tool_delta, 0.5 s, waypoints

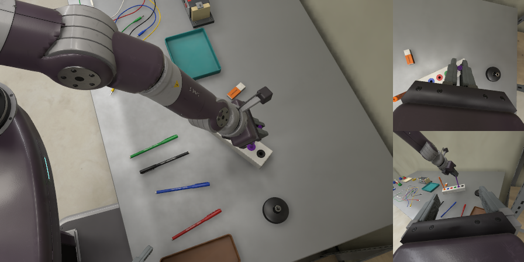R -52 656 -3, 59 18 78, 79 5 -61, 94. L 150 755 313, 58 80 17, 28 0 -96, 13. Camera 1721, 0 92 38, 100 0 0

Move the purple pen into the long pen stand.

R500500500500500500500 L492500511500500501487
